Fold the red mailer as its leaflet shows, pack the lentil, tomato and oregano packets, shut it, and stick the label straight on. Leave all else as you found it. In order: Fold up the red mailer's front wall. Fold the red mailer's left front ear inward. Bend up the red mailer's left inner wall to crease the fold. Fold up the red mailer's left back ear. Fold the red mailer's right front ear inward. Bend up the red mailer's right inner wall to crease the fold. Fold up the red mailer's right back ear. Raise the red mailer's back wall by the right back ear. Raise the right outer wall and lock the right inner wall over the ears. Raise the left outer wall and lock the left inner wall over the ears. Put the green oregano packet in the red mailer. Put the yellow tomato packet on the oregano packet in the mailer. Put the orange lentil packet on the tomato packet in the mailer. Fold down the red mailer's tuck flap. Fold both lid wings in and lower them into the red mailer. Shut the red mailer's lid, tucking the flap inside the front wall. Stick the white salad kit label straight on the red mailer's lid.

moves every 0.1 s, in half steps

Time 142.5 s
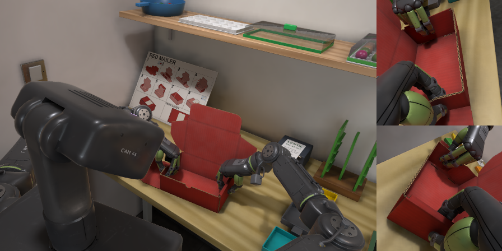C530 R540667439491599509413488548004t516535623i523554624m506555623r490544555l478542551e580622353 L491666455497598483401499514000t512460623i522451624m506447625r489457556l478458551e407614430

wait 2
Rt501514496i500496499m500496499
Rt500512497i500497499m500497499
R502554494t500511497m500498499
R504556494t500511497i499498499
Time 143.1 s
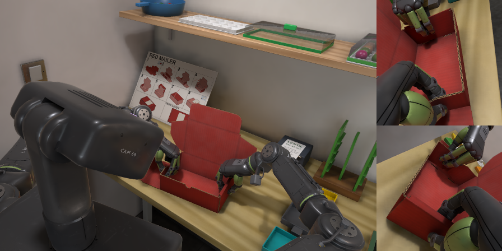C530 R539667440491599510413488548005t516534623i523553624m506554623r490543554l478542551e580622353 L491666455497598483401499514000t512460623i522451624m506447625r489457556l478458551e407614430

R505556492t500511497
Rt500510497m500499500
R505556492i500499499
hold
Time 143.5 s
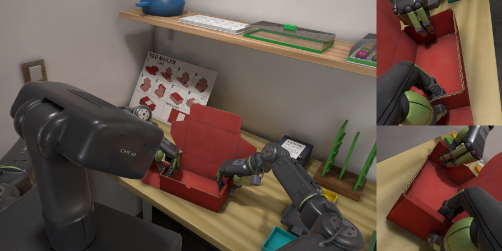C530 R539667440492599510413488548006t516533623i523554624m506554623r490543554l478542551e581622353 L491666455497598483401499514000t512460623i522451624m506447625r489457556l478458551e407614430

hold
Ri500499500
hold
Rt500510498
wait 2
R507552490t500513496i499498499m500498499
R507546490490500505500t501514496i499497499
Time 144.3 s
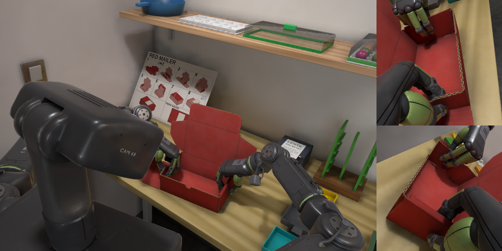C530 R539667440492599510413488548007t516533624i523554624m506554623r490543554l478542551e581622353 L491666455497598483401499514000t512460623i522451624m506447625r489457556l478458551e407614430

R507536490491500507500
R507526490493502508500
R507516492493502508500e500506496
R505506492495502510500m500497499e502502496
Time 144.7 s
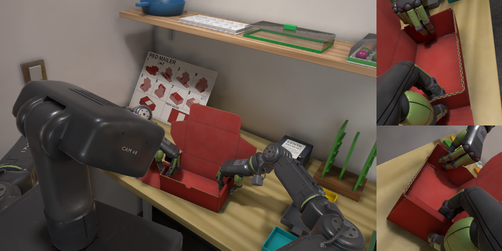C530 R540667439488599510413485547006t515534624i523554624m506555624r490544555l478542551e581622352 L491666456496598482401499514000t512460623i522451624m506447625r489457556l478458551e407614430

R507498492499502512500t501515495i500495498m500495498
R507494492501502514500
R505492492505502516500
R502494494508500521500
